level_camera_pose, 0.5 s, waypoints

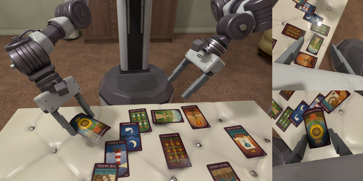R -160 373 313, 48 84 -24, -48 2 -88, 66. L 140 304 411, -59 79 -18, -29 0 96, 84. Camera 440, 0 61 79, 100 -1 0
R460593328548584476452502412066 L535576353441579482471500596084

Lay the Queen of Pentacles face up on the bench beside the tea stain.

R443601323534586462425501434065
